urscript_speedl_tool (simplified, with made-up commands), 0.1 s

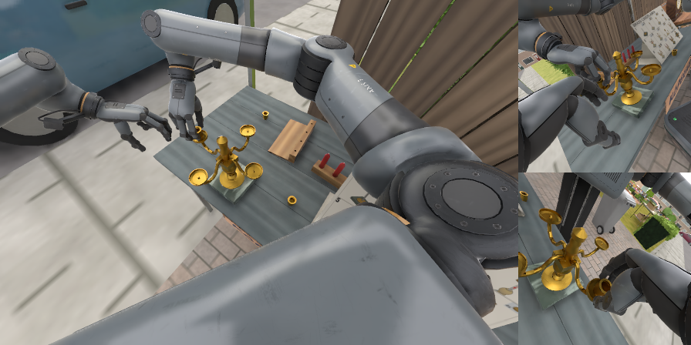R -190 390 386, 2 100 -2, -15 -2 -99, 33, tips 17 22 123, 26 72 125, 6 71 124, -13 40 67. L -314 396 346, 27 95 -16, -90 20 -38, 67, tips 17 -5 124, 27 -88 125, 6 -88 125, -13 -41 67. Base. Head -23 59. Camera 601, 0 86 51, 100 0 0

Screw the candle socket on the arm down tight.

right: speedl(in_tool([0.000, 0.000, 0.000, -0.04, -0.01, -0.30]), a=5)
right: rq_move(167)
right: set_thumb([0.000, 0.000, 0.000])
right: set_index([0.000, 0.000, 0.000])
right: set_middle([0.000, 0.000, 0.000])
right: set_ring([0.000, 0.000, 0.000])
left: speedl(in_tool([0.000, 0.000, 0.000, 0.00, 0.00, 0.00]), a=5)
left: rq_move(76)
left: set_thumb([0.000, 0.000, 0.000])
left: set_index([0.000, 0.000, 0.000])
left: set_middle([0.000, 0.000, 0.000])
left: set_ring([0.000, 0.000, 0.000])
set_base([0.000, 0.000, 0.00])
set_head([0.00, 0.00])
